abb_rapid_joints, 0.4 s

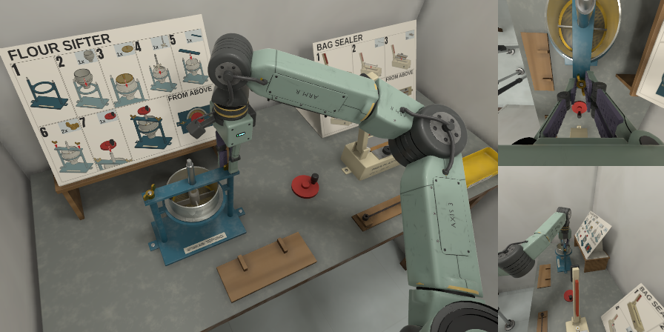R joints 47 111 -76 90 -68 103 -32, 732 18 215, 0 0 -100, 99 -16 0, 14. Torso joints 595. Base. Camera 343 288 756, 50 -42 -76, -60 -80 4
MoveAbsJ [47.2,111.3,-75.6,90.2,-67.9,103.3,-32.4], vmax, fine, tool0;
g_MoveTo 14.2;
Set_torso [594.7];
Set_base [0.0,0.0,0.0];

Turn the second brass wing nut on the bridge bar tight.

MoveAbsJ [48.3,116.0,-79.8,90.5,-63.6,99.1,23.1], vmax, fine, tool0;
g_MoveTo 0.4;
Set_base [-0.1,0.0,0.0];
